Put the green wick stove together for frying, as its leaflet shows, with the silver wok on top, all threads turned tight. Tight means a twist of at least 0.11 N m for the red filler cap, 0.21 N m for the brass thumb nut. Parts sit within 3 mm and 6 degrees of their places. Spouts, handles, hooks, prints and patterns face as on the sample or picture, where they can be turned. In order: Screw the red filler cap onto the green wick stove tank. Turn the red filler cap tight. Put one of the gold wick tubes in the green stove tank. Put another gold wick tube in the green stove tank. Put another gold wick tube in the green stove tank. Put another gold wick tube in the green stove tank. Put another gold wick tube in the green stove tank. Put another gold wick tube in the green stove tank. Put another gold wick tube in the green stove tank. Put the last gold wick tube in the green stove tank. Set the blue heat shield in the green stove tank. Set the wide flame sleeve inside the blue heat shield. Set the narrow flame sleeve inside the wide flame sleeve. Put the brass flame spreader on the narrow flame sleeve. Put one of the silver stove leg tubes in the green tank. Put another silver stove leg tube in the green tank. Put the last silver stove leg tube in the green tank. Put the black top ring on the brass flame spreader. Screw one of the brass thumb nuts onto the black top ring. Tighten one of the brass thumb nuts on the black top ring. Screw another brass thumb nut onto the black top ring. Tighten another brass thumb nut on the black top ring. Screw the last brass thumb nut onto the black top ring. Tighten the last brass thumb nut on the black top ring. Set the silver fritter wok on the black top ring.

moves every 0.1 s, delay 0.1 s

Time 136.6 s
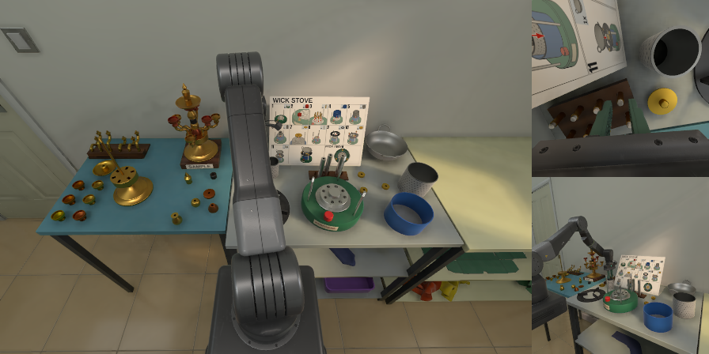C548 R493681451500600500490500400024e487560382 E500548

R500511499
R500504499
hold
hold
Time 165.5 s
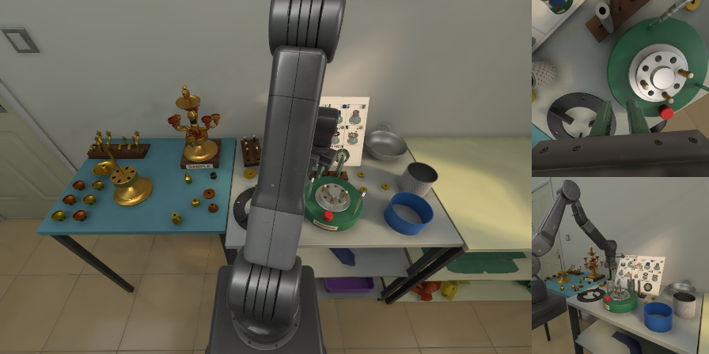C548 R542658398500600500583499445025e516524350 E500548

R460495536501505501500
R460495536501505501500
R461495537500505500500
R461495537500504500500
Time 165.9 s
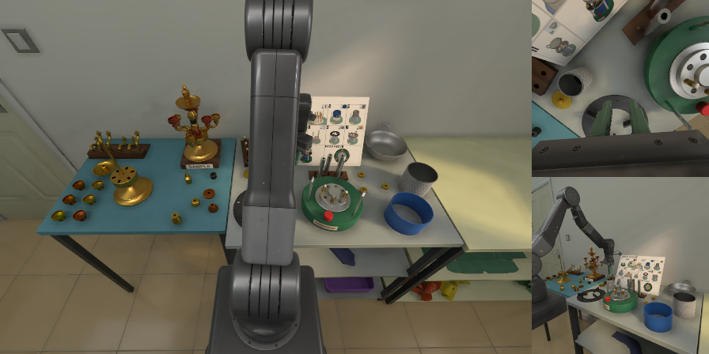C548 R525655415500600500579500439025e506527356 E500548

R461496536501504500500
R461495536501505501500
R461495537500505501500
R463498539500504500500
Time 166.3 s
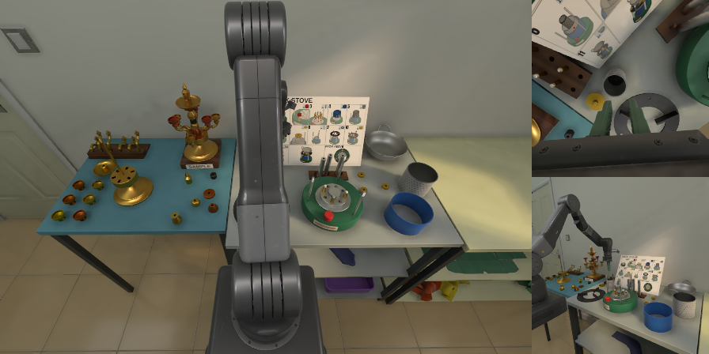C548 R508654431500600500575500433025e497533362 E500548

R466501541501504500500
R471505543501505500500
R477510546501505501500
R484515548500504501500
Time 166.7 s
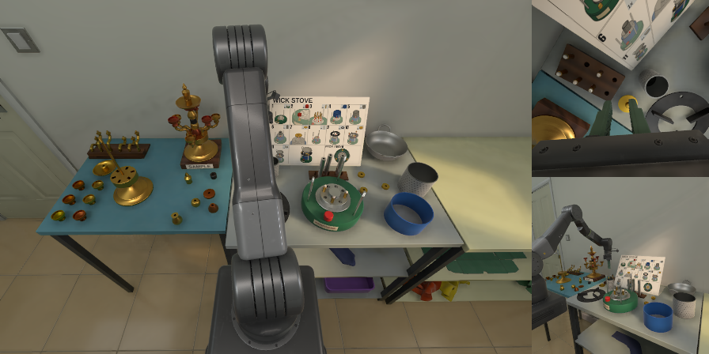C548 R494655450501600500570499428025e490544371 E500548

R489519548500503500500
R492522547501503500500
R494523546501504500500
R497523539501503500500
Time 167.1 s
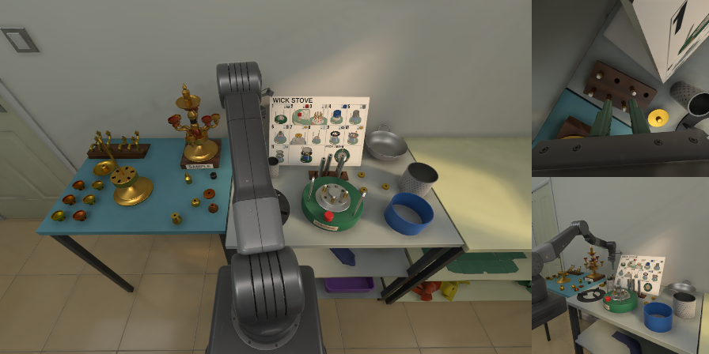C548 R489664471500600499566499425025e486566384 E500548

R498522529501502500500
R499517515
R500513505
R501506500
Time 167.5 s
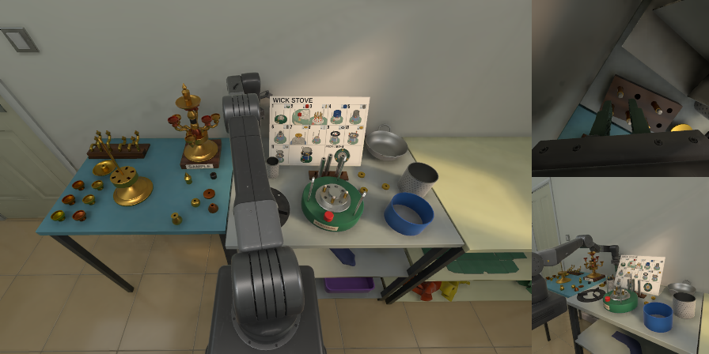C548 R488673482501600499564499423025e485590392 E500548

hold
hold
R500499499
hold
R500500499
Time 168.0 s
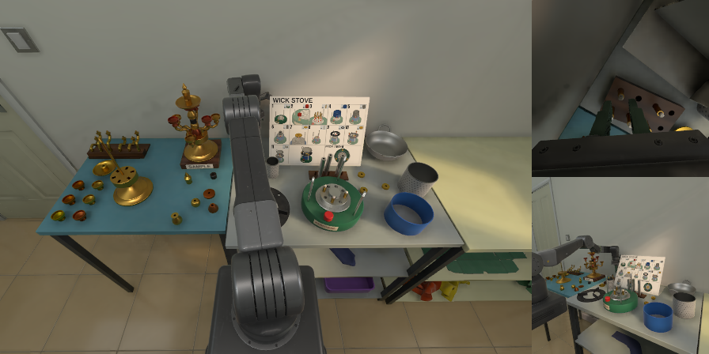C548 R488674482500600500564500423025e485592392 E500548

R500507499
R500516498
R500522498
R500523499
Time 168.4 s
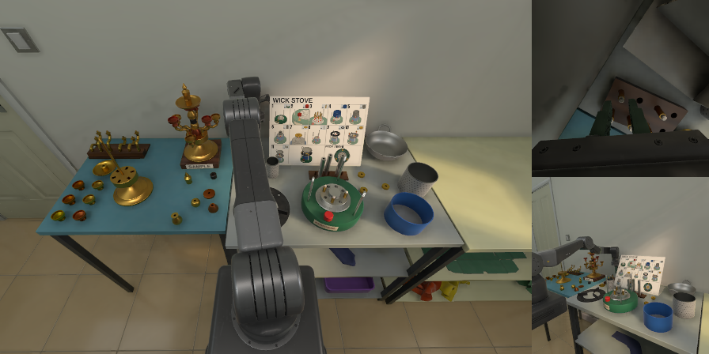C548 R488678482500600500564500423025e485594393 E500548

R501518499
R501511499
R501504499
hold
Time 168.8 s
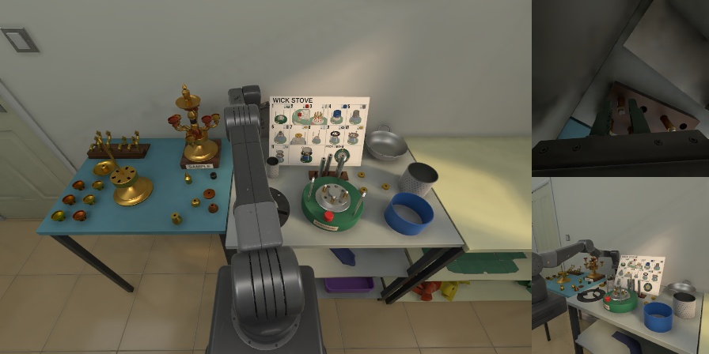C548 R488686482500600500564500423025e485599393 E500548

hold
R500499498500501501494
hold
R500499499500500500494
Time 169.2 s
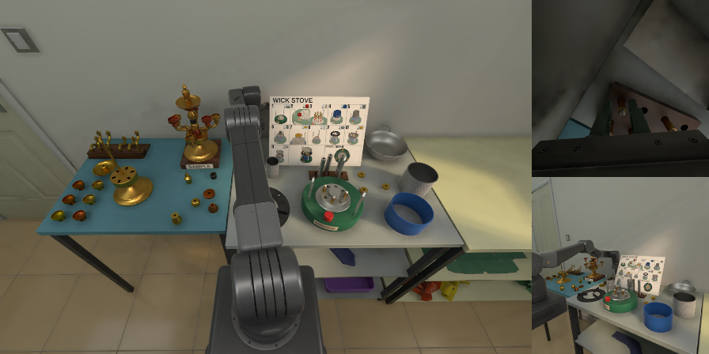C548 R488687482500600500563500423025e485600393 E500548

R500499499
R500499499500500500494
hold
R501499498501500500494
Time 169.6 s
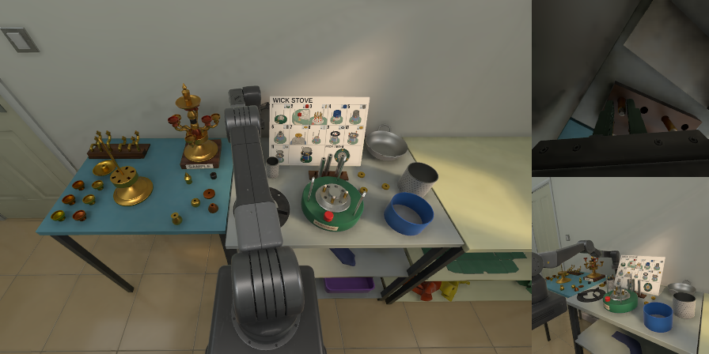C548 R488686482500600500563500422019e485600393 E500548

hold
hold
R500499499500500500496
hold
